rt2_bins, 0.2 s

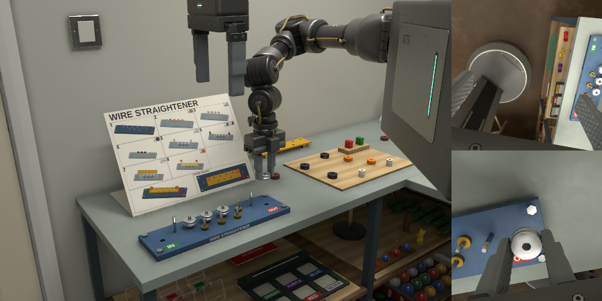R 380 -366 95, 0 0 -100, -78 -62 0, 31. L 457 107 443, 0 0 -100, 50 -87 0, 110. Base. Camera 396 734 554, 8 -94 -33, -100 -7 -3

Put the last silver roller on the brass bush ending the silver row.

0 154 153 127 128 128 128 206 128 128 128 128 128 128 0 128 128 128
